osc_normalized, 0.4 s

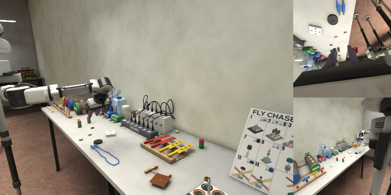R 670 -219 191, -27 56 -79, -90 -43 0, 34. Base. Camera 597 -1282 504, 34 91 -22, 93 -36 -4

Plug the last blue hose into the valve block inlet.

[-0.013, -0.373, -0.351, 0.136, 0.056, -0.140, 0.38, 0.000, 0.000, 0.000]
